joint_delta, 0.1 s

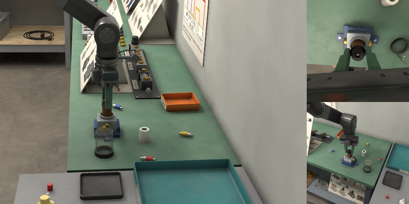R joints 5 36 90 0 54 168, 528 -106 101, 0 0 -100, 13 -99 0, 32. Torso joints 466. Base. Camera 395 -1542 752, 17 90 -41, 98 -17 4

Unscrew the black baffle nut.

R500500500500501440468 B500500500
